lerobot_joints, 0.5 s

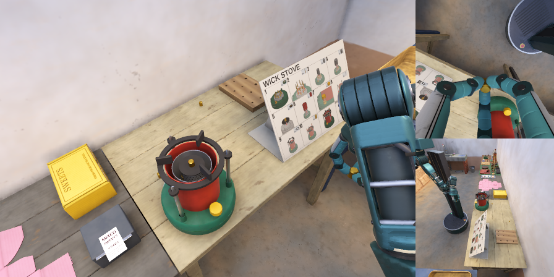R joints -93 23 112 -45 -108 -134, 144 413 289, 9 5 -100, -92 -37 -10, 7, tips 0 -10 152, 10 6 152, -12 7 152. Torso joints 822. Base. Camera -168 184 707, 8 69 -72, 97 -21 -9
{"j1.pos": -93.1, "j2.pos": 22.5, "j3.pos": 111.5, "j4.pos": -45.1, "j5.pos": -108.2, "j6.pos": -133.5, "grip.pos": 5, "thumb_x.pos": 0.0, "thumb_y.pos": -10.1, "thumb_z.pos": 151.6, "index_x.pos": 10.3, "index_y.pos": 6.0, "index_z.pos": 152.0, "middle_x.pos": -11.8, "middle_y.pos": 6.8, "middle_z.pos": 152.2, "t1.pos": 822.2, "forward.pos": 0.0, "left.pos": 0.0, "turn_left.pos": 0.0}

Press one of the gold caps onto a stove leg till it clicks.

{"j1.pos": -94.0, "j2.pos": 22.7, "j3.pos": 111.2, "j4.pos": -45.8, "j5.pos": -108.5, "j6.pos": -133.0, "grip.pos": 34, "thumb_x.pos": -2.5, "thumb_y.pos": 20.0, "thumb_z.pos": 131.5, "index_x.pos": -37.6, "index_y.pos": -12.0, "index_z.pos": 101.0, "middle_x.pos": 36.2, "middle_y.pos": -19.2, "middle_z.pos": 88.2, "t1.pos": 822.2, "forward.pos": -16.4, "left.pos": -0.3, "turn_left.pos": 3.0}
